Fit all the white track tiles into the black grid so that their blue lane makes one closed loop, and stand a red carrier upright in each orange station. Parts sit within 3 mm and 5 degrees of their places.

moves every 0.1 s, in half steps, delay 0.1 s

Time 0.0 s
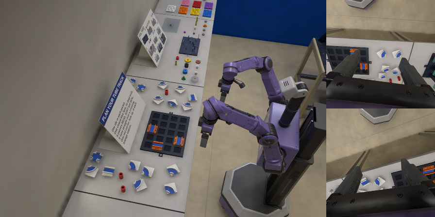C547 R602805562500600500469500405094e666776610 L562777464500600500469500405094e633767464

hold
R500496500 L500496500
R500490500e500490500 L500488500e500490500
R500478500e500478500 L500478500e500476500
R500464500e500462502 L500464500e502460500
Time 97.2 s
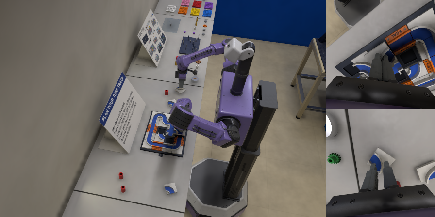C547 R544847634500600500502500400017e621781664 L540845531500600500418500443006e530741464

R497534496 L500518500
R500532498 L500526498
R500526500500500502500 L500530498
R500522500 L500528500
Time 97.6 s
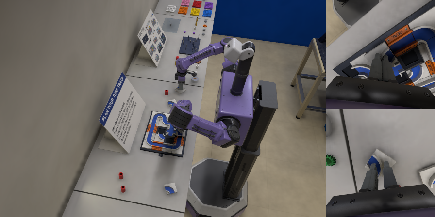C547 R544853634501600501502501400017e619780664 L540849531500600500417500444006e529742466

R500514498 L500524500e490516510
L500520500
L500514500
hold
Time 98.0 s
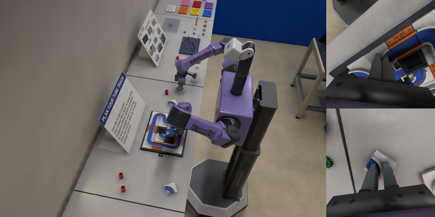C547 R543855634500600501502501400017e619779664 L540853531500600500417500444006e527744468

hold
R500498500498500500482
hold
R500500500
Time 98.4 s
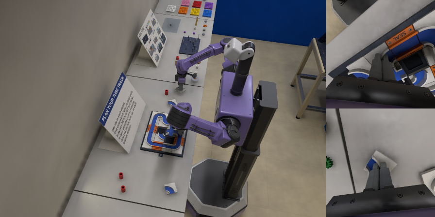C547 R544855634500600500502500400006e619780664 L540853531500600500417500444006e527744468

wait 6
R502500498
hold
hold
hold
L500500498500500500510
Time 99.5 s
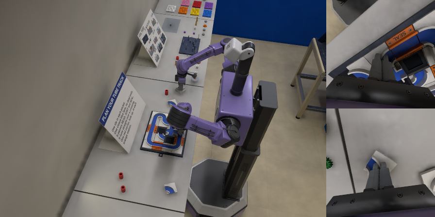C547 R544855633500600500502500400005e619780664 L540853531500600500417500444006e527744468

hold
hold
L500500500
R500494500 L500494500
R500466500 L500468500
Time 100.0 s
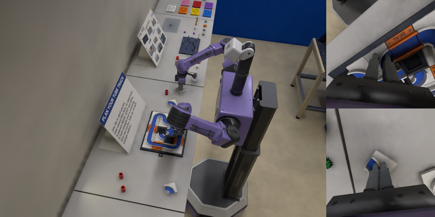C547 R544855633500600500502500400005e619780664 L540853531500600500417500444016e527744468

R499438496 L498440498
R496434478502496500500 L487436488500496500500e521474455
R493452455502492500500 L474452473500494500500e517488445
R486470423502486498500 L454472452500490498500e514500430
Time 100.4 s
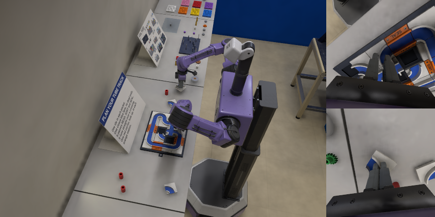C547 R544846632499600500503500400005e619778664 L539845530499600500418500443016e530740461

R480474400500484500500 L436480436500488498500e518506417
R476476380498482500500 L426482419500486500500e523512403
R475478368498482500500 L426482407498486500500e532514396
R476480362498482500500 L431484400498486500500e538520396
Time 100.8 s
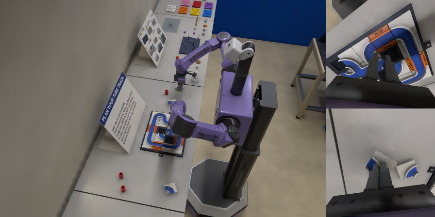C547 R540842615500600501512501401005e603762661 L528841519500600501422500437016e534742445

R475484358498482500500 L436488395498486500500e545526399
R475488358498482500500 L443492389498486500500e551530400
R473490359498480500500 L450494386498486500500e559536400
R475494358496482501500 L461498379498486500500e566544403
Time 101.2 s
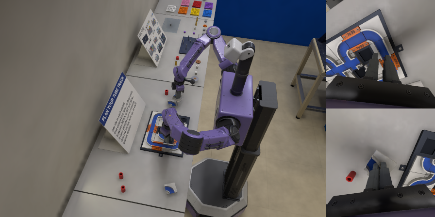C547 R536839591500600501523501403005e581750649 L518839501500600500427500431016e543747427

R473496359496482501500 L471500377498484500500e574556403
R475500358496482501500 L483504375498484500500
R475502360498482500500e409498396 L493508377498486500500
R479504378498484502500 L503510393498488500500
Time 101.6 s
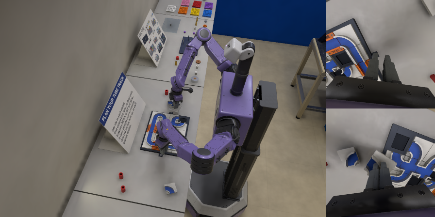C547 R531839567500600501533501406005e564746631 L513839480500600501434501425016e557759410

R481504398498486502500 L509510412498490500500
R485506415498488502500 L512510430498492500500e574682460
R482508414498488500500 L517512431498492500500e580704484
R479512396498486500500 L522518410498490500500e600684502
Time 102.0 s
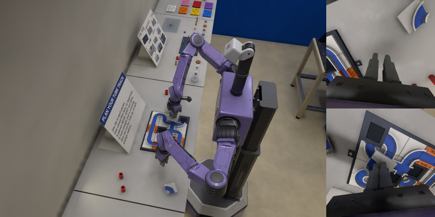C547 R529840550500600501541501409005e555747617 L514840465500600502438501422016e571789401

R475514379498484500500 L531522390496486501500e615640515
R476518372498482500500 L539526384496484501500e617602523
R480518384498484500500 L542526397494484499500e603574526
R485520405498484502500 L538524419496486499500
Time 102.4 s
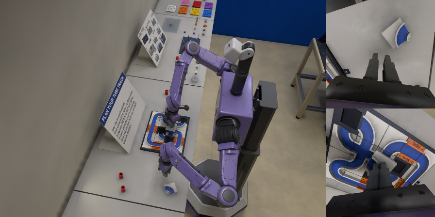C547 R524842530501600501549500413005e548753600 L519844448499600502444501417016e591811405

R487518435498488502500 L527520443496490499500
R491510465
R495504487 L505504487
hold
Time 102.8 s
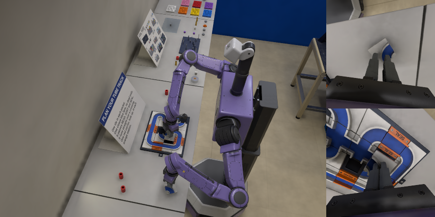C547 R523845519500600500555500416005e546756592 L524847439499600501448501414016e598815407

R500500502
hold
hold
hold
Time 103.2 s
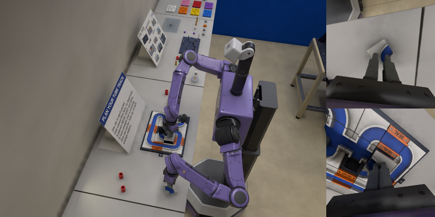C547 R523845519500600500555500416005e546756592 L524847439500600500449500414016e598815407

R498500502
hold
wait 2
R502496500505500493500
R504494499507500486500
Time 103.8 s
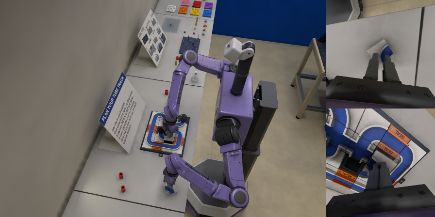C547 R522845519500600500555500416005e546756592 L524847439500600500449500414016e598815407

R504494499507500486500
hold
R502500500
hold
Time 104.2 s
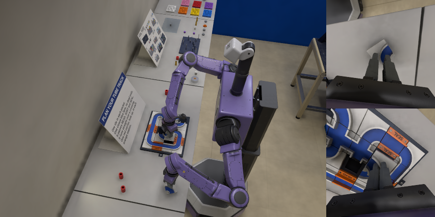C547 R523844519506600504555500416005e546757590 L524847439500600500449500414016e598815407

hold
R500506500 L498514502
R500512502e496512503 L498526502
R500520502 L498534502
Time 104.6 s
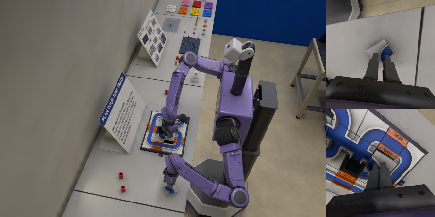C547 R523845519506600504555500416005e546758589 L524848439500600500449500414016e598816408

R500526502 L498532500
R500528500 L500526500
R502528500 L500522500
R502526500
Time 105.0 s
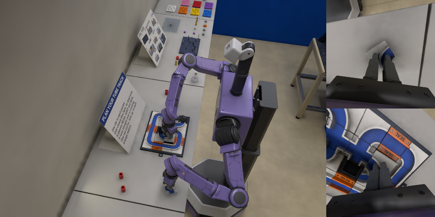C547 R523849519507600504555500416005e545760589 L523854439500600500449500414016e600819410

R500522502 L500506500
hold
R500510500500500500500
hold
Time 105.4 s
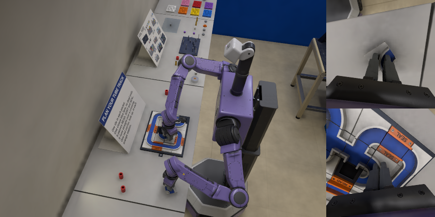C547 R523852519507600503555499416006e544761589 L523855439500600500449500414016e600819410

L500500500500500500484
hold
hold
hold
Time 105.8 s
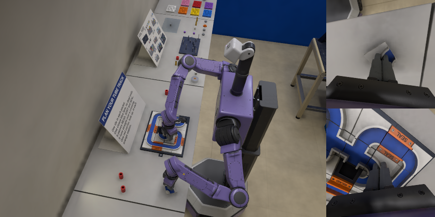C547 R523852519507600503555499416006e544762589 L524855439500600500449500414006e600819410

hold
hold
R500506502502500500510
R500506502502500500509
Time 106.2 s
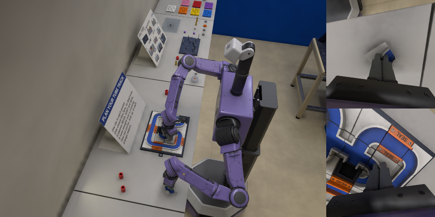C547 R523852519507600503555498416006e544762589 L524855439500600500449500414006e600819410

hold
hold
R502482500 L500482500
R500450500e506476511 L500452500
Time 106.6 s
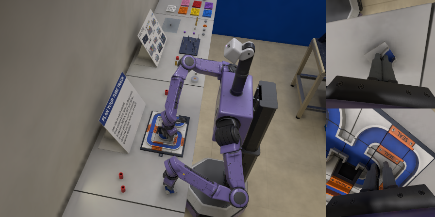C547 R523853519507600504555499416015e544762589 L523854439500600500449500414006e600819410

R502432508500506502500e511464522 L496434511500494500500
R501442524498514502500e511464534 L490440529500486500500
R506462548498522502500 L483460557500476498500
R504476571498530500500 L474470581500468500500
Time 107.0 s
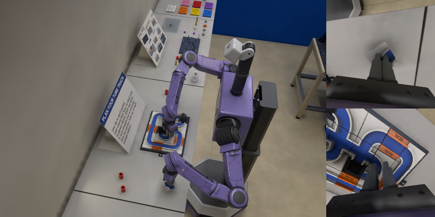C547 R524843522506600503549499413015e546756594 L522845443500600500455500411006e594810404

R506480589500534500500 L470474604500462500500
R506480601500536502500e530464586 L470476621502460502500
R508482607500536502500e535468591 L473478630502458502500
R508486611500538502500e539474592 L476482632502458502500
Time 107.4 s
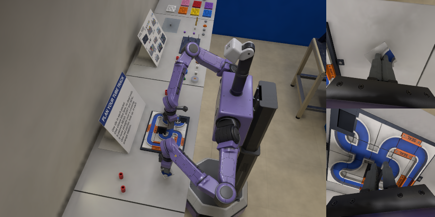C547 R524839538505600501530499405015e551749608 L517841462500600499476499403006e573788401

R508492611500538502500e544474587 L478484631502458502500
R509496613500538502500e550480584 L480490633502458502500
R508500611500536502500e551486579 L483494634504460501500
R510504610500536502500e555490579 L485498636504460501500
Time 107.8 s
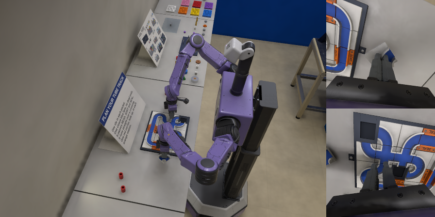C547 R526838557504600499508499400015e559745623 L514839484500600498501498400006e551757415

R508508609500536502500e556494574 L487502637504460501500
R508512611502536502500e558500572 L487506637502458502500
R508516611502536502500e559506568 L490510639502460502500
R508520611502538502500e558510566 L492512638502460502500
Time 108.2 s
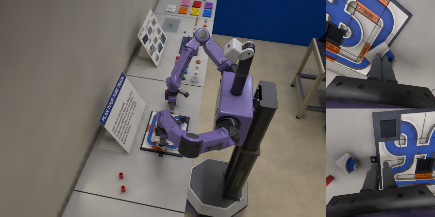C547 R527840576502600499487499401015e570745636 L511840507500600498525498403006e536746438

R509524606502538502500e557514560 L493516634504460501500
R509526602502538502500 L495518626504458501500
R506528589502534502500 L496520609504460501500e473502610
R505526573502530502500 L496522589502466502500e482506591
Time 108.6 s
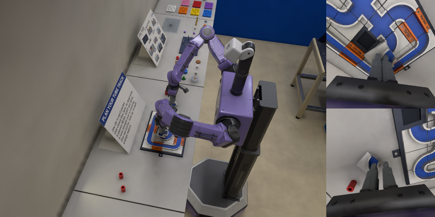C547 R529844594501600499465499406015e579747646 L511843529500600499548499412006e528744460

R504520548502522502500 L496518562502474502500e489508564
R501512526502514502500 L497510533e495506534
hold
hold
